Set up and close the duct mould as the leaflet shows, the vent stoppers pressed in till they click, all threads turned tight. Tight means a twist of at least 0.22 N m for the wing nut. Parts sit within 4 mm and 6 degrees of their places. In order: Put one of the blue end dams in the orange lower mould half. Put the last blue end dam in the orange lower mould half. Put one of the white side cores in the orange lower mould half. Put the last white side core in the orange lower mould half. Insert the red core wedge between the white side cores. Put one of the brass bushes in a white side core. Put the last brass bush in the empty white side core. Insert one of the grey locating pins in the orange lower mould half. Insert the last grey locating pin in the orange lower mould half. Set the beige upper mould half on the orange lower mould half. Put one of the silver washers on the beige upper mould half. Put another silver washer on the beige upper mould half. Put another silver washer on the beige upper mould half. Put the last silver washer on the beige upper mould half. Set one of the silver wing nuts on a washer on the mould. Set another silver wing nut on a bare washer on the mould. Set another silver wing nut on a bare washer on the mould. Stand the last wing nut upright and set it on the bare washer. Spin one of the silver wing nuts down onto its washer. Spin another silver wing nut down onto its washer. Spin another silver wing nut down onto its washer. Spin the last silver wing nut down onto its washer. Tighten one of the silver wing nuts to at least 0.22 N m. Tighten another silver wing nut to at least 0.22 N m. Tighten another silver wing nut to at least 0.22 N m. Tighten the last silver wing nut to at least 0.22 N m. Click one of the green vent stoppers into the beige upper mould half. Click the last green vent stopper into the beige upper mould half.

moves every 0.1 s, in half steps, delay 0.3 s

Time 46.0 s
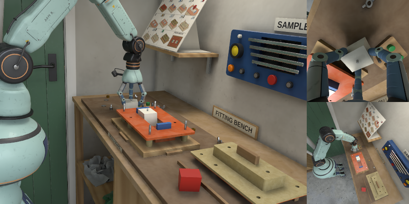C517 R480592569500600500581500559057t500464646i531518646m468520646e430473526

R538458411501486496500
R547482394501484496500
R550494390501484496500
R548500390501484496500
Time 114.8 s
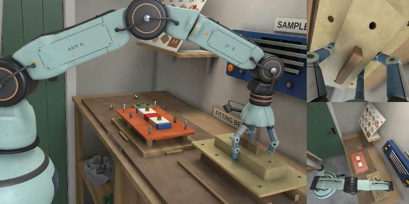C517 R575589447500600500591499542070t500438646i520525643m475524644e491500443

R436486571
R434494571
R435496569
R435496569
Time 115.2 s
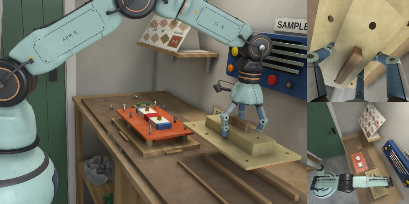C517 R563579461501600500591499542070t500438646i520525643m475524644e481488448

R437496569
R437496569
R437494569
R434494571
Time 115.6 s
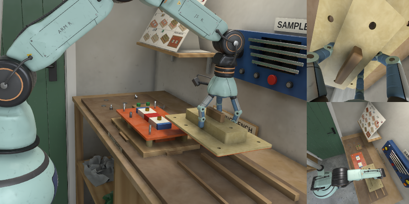C517 R551580474501600500591499542070t500438646i520525643m475524644e473480455

R435496569
R435496569
R437494567
R437496567
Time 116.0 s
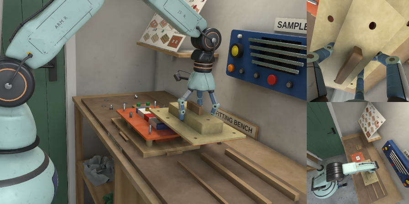C517 R537580489501600500591499542070t500438646i520525643m475524644e465475460

R434496571
R437494569
R437494569
R444496558
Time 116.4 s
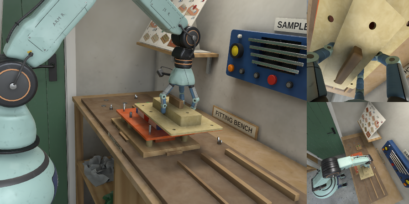C517 R523580505501600500591499542070t500438646i520525643m475524644e459473465

R459496544
R476494527
R490494511
R498494502
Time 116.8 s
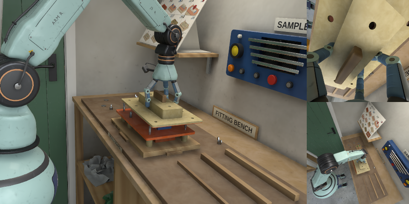C517 R510580518501600500591499542070t500437646i520525643m475524644e454472470

hold
hold
R500496498498500502500
hold
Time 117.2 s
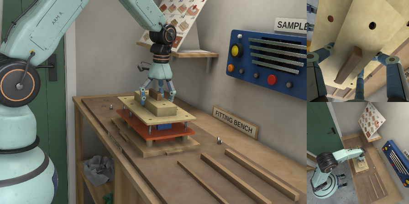C517 R508580521500600501591499542070t500437646i520525643m475524644e454472471

R496498501498498500500
R494502501500496500500
R496506501
R500506500
R500508500
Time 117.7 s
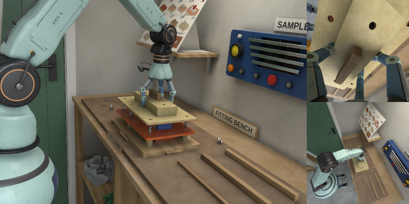C517 R508581521501600500590500543070t500437646i520525643m475524644e454472471

R500508500
hold
hold
hold
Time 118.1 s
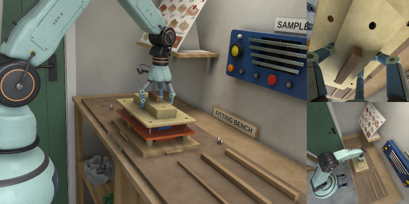C517 R508584521500600500590500544070t500437646i520525643m475524644e455473472

hold
R498508498t500555486i491460486
R498520498
R500524500
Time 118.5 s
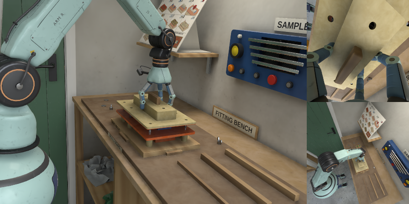C517 R508584521500600500590499544070t500438646i520525643m475524644e455473472

R500520500
R498516500
R498512500
hold
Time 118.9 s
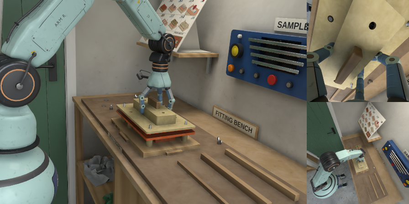C517 R508589521500600500590500544070t500438646i520525644m475524644e457475474

hold
R500498500
R500502500t500543493i487471489m511471491
Rt500515500i495492498m505491498
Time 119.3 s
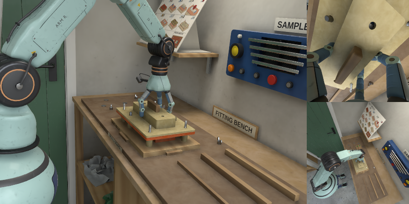C517 R508591521501600500590499544070t500438646i520525644m475524644e457476474

Rt500499500i501501500m499501500
Rt500497500i503501500m497501500
Rt500496500i505502500m495502500
Rt500488500i530513502m473511501
Rt500483500i546515501m461517500
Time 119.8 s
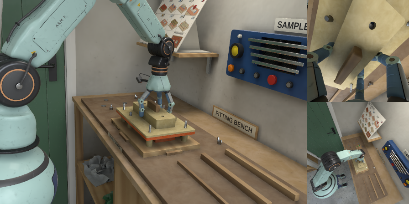C517 R508591521501600500590499544073t500435645i520526644m475525644e457476474

Rt500489501i535508501m469509501
Rt500500501i516500500m486501500
Rt500508501i501497500
Rt500510500m501498500
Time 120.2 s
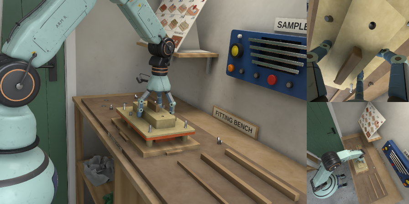C517 R508592521500600500590500544126t500420645i554538647m445538647e457476474

Rt500507500i499498500
Ri500499500m501499500
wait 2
R500486500
R500470500
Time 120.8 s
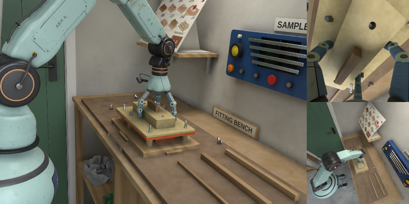C517 R508592521500600500590500544125t500430647i561535647m439535646e457476474

R500452500500500498500
R500444500
R500450500
R500466500
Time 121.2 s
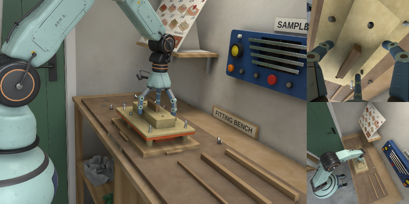C517 R508584521501600500590499544125t500430647i561535647m439535646e455474472

R502482500
hold
hold
hold
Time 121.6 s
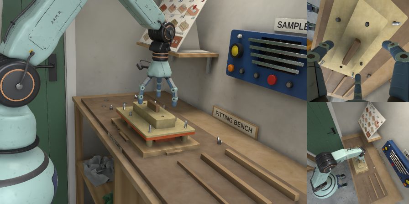C517 R508578521501600500590499544125t500430647i561535647m439535646e453471470

B500501500
B500504500
B500509500
B500514500
B500519500
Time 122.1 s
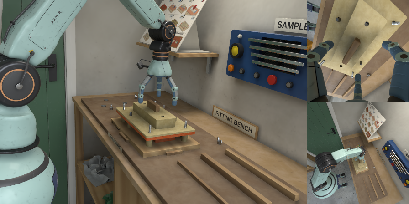C517 R508578521501600500590499544125t500430647i561535647m439535646e452471471

B501523500
B501527500
B501530500
B500532500
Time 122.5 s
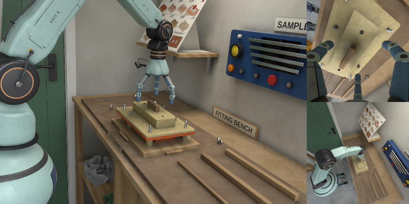C517 R504578529501600500590499544125t500430647i561535647m439535646e449471478

R498500502 B500534500
B501537500
B501538500
B501538500
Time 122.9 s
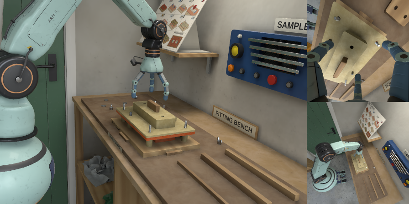C517 R499578541501600500590499544125t500430647i561535647m439535646e444471490

B501536500
B501536500
B500534501
B500532501
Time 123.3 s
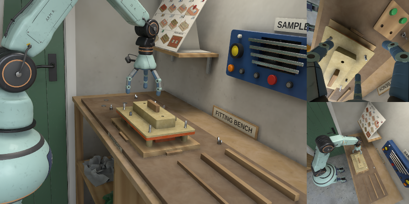C517 R492578556501600500590499544125t500430647i561535647m439535646e437471505

B500529500
B501525500
B501522500
B500518500
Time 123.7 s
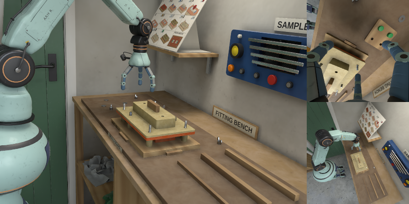C517 R486578570501600500590499544125t500430647i561535647m439535646e431471518

B500513500
B500508500
hold
hold
